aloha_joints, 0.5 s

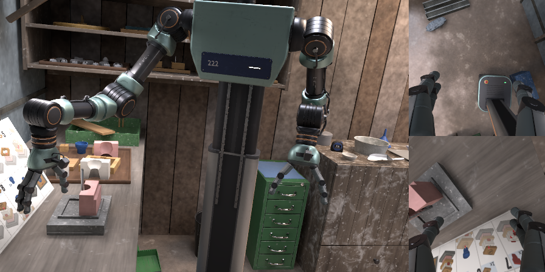R joints 19 25 76 24 -95 3, 507 -423 931, 0 0 -100, 99 -15 0, 120, tips 0 -69 145, 12 68 147, -12 68 147. L joints -41 8 142 4 -84 97, 271 249 977, 30 0 -95, 0 -100 0, 126, tips 0 75 145, 12 -74 147, -12 -74 147. Torso joints 880. Base. Camera 1241 166 1377, -94 -21 -26, -24 97 10
[-0.713, 0.144, 2.482, 0.075, -1.461, 1.686, 1.00, 0.000, 0.075, 0.145, 0.012, -0.074, 0.147, -0.012, -0.074, 0.147, 0.325, 0.441, 1.322, 0.416, -1.666, 0.049, 0.95, 0.000, -0.069, 0.145, 0.012, 0.068, 0.147, -0.012, 0.068, 0.147, 0.880, 0.000, 0.000, 0.000]

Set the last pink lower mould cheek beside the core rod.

[-0.708, 0.142, 2.480, 0.075, -1.465, 1.684, 1.00, 0.000, 0.075, 0.145, 0.012, -0.074, 0.147, -0.012, -0.074, 0.147, 0.328, 0.440, 1.316, 0.415, -1.664, 0.047, 0.96, 0.000, -0.069, 0.145, 0.012, 0.068, 0.146, -0.012, 0.068, 0.146, 0.880, 0.002, 0.050, -0.258]
